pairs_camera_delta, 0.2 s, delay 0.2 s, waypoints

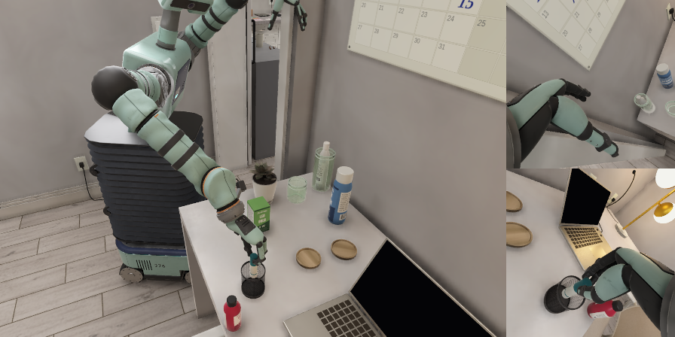R 2 207 750, 4 83 56, 73 36 -58, 11, tips 13 27 104, 18 51 105, 3 50 105. L 102 -431 960, 0 84 55, -100 -3 4, 81, tips 13 10 103, 18 -89 104, 3 -89 105. Camera 703, 0 -84 -55

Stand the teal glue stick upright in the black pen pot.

R: position x=+0 y=+37 z=+25 rotation rx=+0.1 ry=+0.3 rz=-0.5 grip=-11 thumb thumb_x=+2 thumb_y=+14 thumb_z=-5 index index_x=-1 index_y=-10 index_z=-4 middle middle_x=+0 middle_y=-6 middle_z=-3 | L: position x=+0 y=+0 z=+0 rotation rx=+0.0 ry=+0.0 rz=+0.0
